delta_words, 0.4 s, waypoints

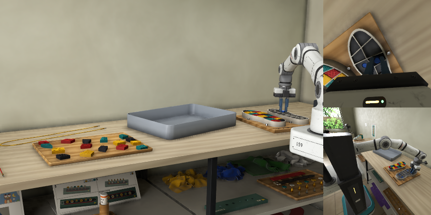R 682 435 2244, 0 100 1, 100 0 -7, 18. Base. Camera 492, 0 19 98, 100 -1 0

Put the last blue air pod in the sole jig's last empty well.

R right 0 tipaway 0 open 15 B500500500
